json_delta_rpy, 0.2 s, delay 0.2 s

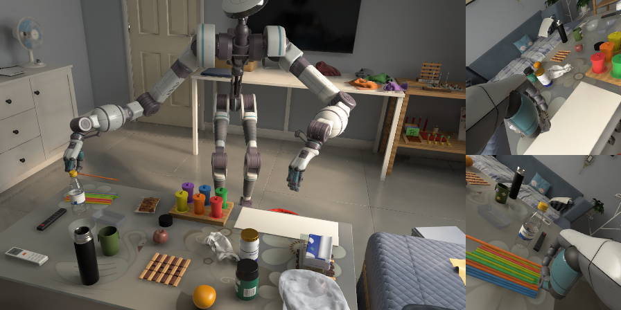R 510 -834 123, 7 -1 -100, 96 -26 7, 0, tips 24 48 133, 27 69 136, 9 55 84. L 799 209 219, 0 0 -100, -77 64 0, 21, tips 21 -37 153, 30 -79 155, 6 -79 155. Camera 2145 -167 967, -91 7 -41, 6 100 3

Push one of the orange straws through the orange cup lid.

{"right": {"position": {"x": 4.0, "y": 12.3, "z": 14.8}, "rotation": {"roll": -2.9, "pitch": -1.2, "yaw": 2.3}}}
